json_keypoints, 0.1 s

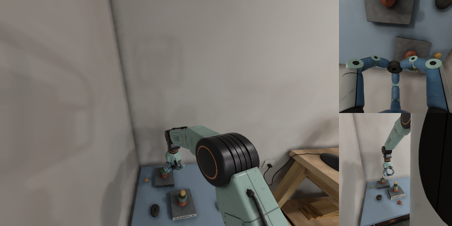R 547 189 915, 1 -1 -100, 31 95 0, 26, tips 0 -24 132, 17 10 131, -17 10 132. Base. Camera 65 210 1535, 90 0 -44, 0 -100 0
{"arm": {"points": [545.6, 189.9, 1035.3, 540.0, 167.3, 915.3, 554.1, 211.2, 915.3], "thumb": [0.0, -23.7, 132.0], "index": [17.0, 9.7, 131.5], "middle": [-17.1, 9.9, 131.8]}, "base": [0.0, 0.0, 0.000]}

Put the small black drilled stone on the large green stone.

{"arm": {"points": [555.6, 231.3, 1050.3, 552.2, 216.6, 930.2, 561.9, 246.1, 930.4], "thumb": [0.0, -22.3, 131.5], "index": [15.0, 8.7, 131.4], "middle": [-14.8, 8.3, 130.4]}}
